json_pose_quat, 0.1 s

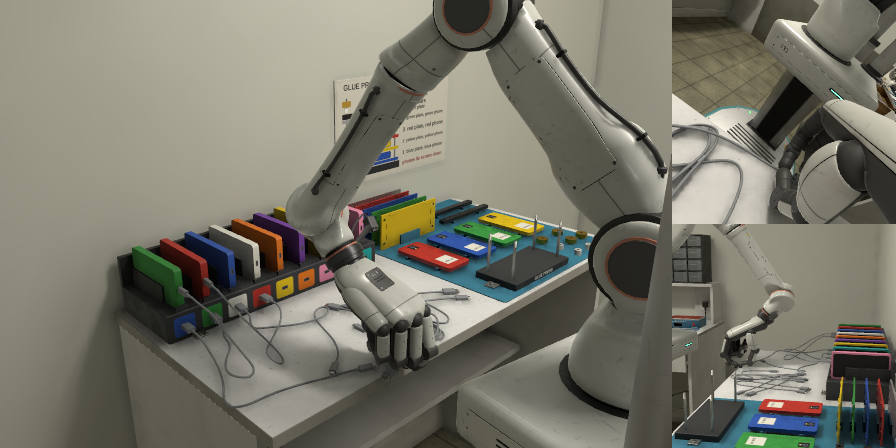R 384 112 -3, -4 -6 -100, -97 -25 6, 0, tips 25 59 154, 27 77 157, 9 62 99, -14 57 88, -30 57 79. Base. Camera -317 684 572, 79 -51 -34, -55 -84 -2
{"arm": {"position": [0.384, 0.112, -0.003], "rotation": [0.039, 0.790, -0.612, 0.002], "gripper": 0.000, "thumb": [0.025, 0.059, 0.154], "index": [0.027, 0.077, 0.157], "middle": [0.009, 0.062, 0.099], "ring": [-0.014, 0.057, 0.088], "little": [-0.030, 0.057, 0.079]}, "base": [0.000, 0.000, 0.000]}

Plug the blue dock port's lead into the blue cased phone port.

{"arm": {"position": [0.385, 0.111, -0.001], "thumb": [0.025, 0.066, 0.150], "index": [0.028, 0.068, 0.152], "middle": [0.009, 0.062, 0.095], "ring": [-0.014, 0.058, 0.084], "little": [-0.030, 0.057, 0.076]}}
